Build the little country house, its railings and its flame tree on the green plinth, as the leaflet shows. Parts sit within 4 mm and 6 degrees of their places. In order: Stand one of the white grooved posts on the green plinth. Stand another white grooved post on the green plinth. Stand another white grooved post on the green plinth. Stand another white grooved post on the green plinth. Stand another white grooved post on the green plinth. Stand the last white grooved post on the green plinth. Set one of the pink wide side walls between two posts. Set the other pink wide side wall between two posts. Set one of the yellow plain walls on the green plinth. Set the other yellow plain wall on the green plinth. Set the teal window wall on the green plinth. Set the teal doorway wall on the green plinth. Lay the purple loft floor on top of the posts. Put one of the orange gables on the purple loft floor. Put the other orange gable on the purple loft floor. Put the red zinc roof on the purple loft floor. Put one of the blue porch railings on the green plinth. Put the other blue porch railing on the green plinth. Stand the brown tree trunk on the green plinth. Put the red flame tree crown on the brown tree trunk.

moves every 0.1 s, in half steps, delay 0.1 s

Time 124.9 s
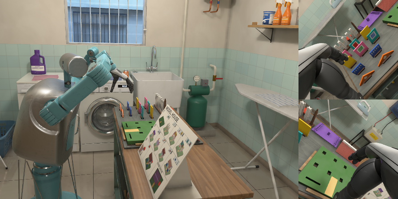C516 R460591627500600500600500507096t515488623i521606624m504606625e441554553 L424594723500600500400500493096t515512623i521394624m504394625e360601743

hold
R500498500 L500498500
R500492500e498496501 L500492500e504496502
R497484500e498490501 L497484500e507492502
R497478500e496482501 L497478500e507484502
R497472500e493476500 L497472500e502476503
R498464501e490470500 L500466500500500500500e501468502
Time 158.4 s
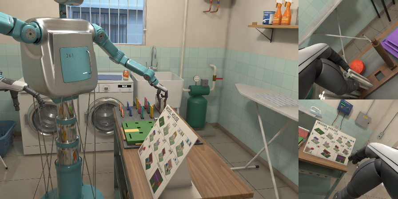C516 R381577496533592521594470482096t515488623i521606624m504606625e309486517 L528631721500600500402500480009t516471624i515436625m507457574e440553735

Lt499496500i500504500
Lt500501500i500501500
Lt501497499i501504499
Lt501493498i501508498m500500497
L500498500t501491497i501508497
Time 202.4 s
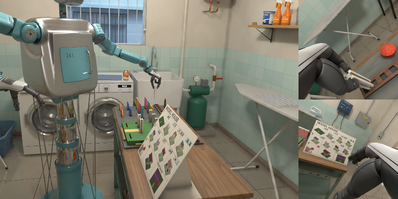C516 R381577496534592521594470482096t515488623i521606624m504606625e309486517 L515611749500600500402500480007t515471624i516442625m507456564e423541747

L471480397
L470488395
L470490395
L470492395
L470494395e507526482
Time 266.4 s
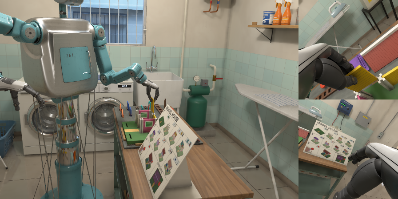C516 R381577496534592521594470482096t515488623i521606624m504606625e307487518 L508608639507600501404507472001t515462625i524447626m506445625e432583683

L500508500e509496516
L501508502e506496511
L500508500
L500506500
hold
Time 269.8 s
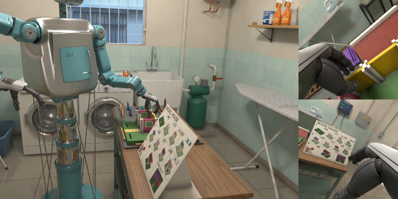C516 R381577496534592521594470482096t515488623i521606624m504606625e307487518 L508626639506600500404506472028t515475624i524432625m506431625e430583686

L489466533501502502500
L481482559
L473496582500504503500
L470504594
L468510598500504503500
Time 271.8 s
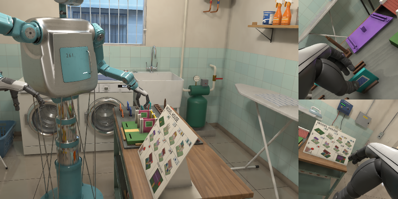C516 R381577496533592521594470482096t515488623i521606624m504606625e307487518 L491633689500600500402500480022t515472624i524435625m506435625e407569725

L500522500t500497500i500505500m500505500
L500516500t500497500i500505500m500505500
L500508500t500496500i500505500m500505500
Lt500496500i500505500m500505500
L500500500t500496500i500506500m500505500
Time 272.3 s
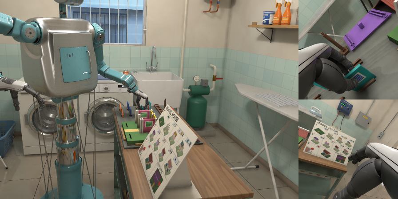C516 R381577496533592521594470482096t515488623i521606624m504606625e307487518 L491637689500600500402500480008t515466624i524443626m506443625e407571723

Lt500496500i500506500m500505500
Lt500496500i499505500m500505500
Lt500498499i499502499m500501499
Lt500494498i499503498m500501498
Lt501489496i499504497m500503497
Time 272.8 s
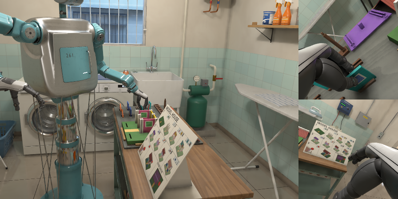C516 R381577496534592521594470482096t515488623i521606624m504606625e307487518 L491637689500600500402500480003t515465625i524447626m506446626e407571723

Li499504498
Li499505498m499505498
L500496500
L500482500
L500462500
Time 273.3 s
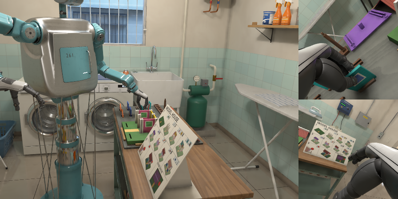C516 R381577496533592521594470482096t515488623i521606624m504606625e307487518 L491637689500600500402500480002t515463624i524447625m506446625e407571723

L499440496e507482522
L499424486
L498416464
L494416442499500498500
L493426420
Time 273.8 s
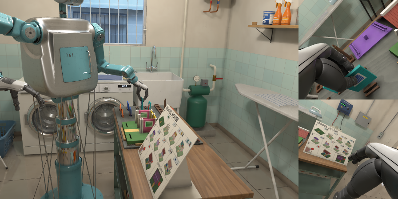C516 R381576496534592521594470482096t515488623i521606624m504606625e307487518 L491618684501600500402501480002t515463624i525447625m506446625e409568726

L491442407502500499500e546536451
L491458397
L490468393502500499500
L491476390
L491480390
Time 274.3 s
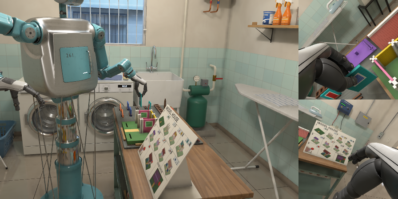C516 R381577496533592521594470482096t515488623i521606624m504606625e308487518 L488605655503600501402503480002t515463624i525447625m506446625e422580706

L492488399500500500500
L492498412499500498500
L495514439
L496524468
L498518487
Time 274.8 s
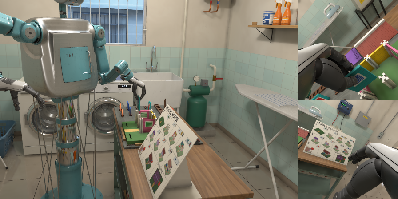C516 R381577496533592521594470482096t515488623i521606624m504606625e307487518 L486606635503600501402503480002t515463624i525447625m506446625e425584689

hold
hold
hold
L501506502501498502500
L501512502502496503500e508500497
L500512500502498503500
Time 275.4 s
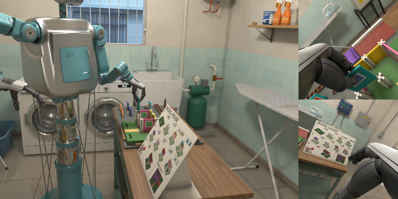C516 R381577496534592521594470482096t515488623i521606624m504606625e307487518 L486607635503600501402503479002t515463624i525447625m506446625e425584689

L500508500
L500508500
L498510501
hold
L500502500
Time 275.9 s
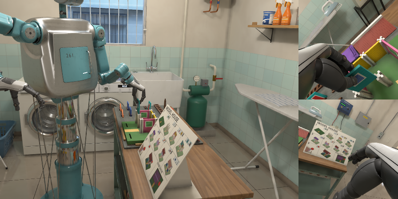C516 R381577496534592521594470482096t515488623i521606624m504606625e308487518 L486610635501600502402502478002t515463624i525447625m506446625e425584689

hold
hold
L500516500
L500534500
L500546500
L500552500
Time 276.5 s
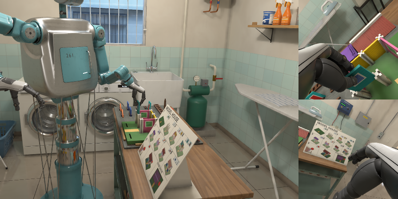C516 R381577496533592521594470482096t515488623i521606624m504606625e308487518 L486614635501600502402502478002t515463624i525447625m506446625e424584689

L500556500
L500554500
L500544500
L500532500
L499522498
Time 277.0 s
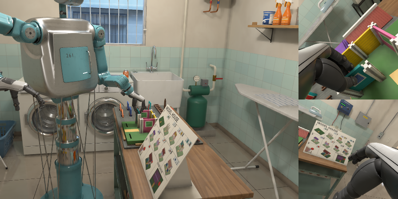C516 R381577496533592521594470482096t515488623i521606624m504606625e308487518 L486627635501600503402502478002t515463624i525447625m506446625e421584690

L499514498
Le505498504
L501502502
L501502502
hold
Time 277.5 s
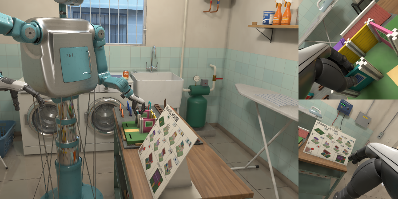C516 R381576496534592521594470482096t515488623i521606624m504606625e307487518 L486631635501600502402502478002t515463624i525447625m506446625e422584691

Lt501493498i498504499m500503499
Lt500498500i499501500m500501500
L500500500t500501500i500499500m500499500
Lt500501500i501499500m500499500
L500500500t500502500i501498500m500498500
Lt500502500i500497500m500497500
Lt500506500i500493500m500493500
Lt500504500i500493500m500493500
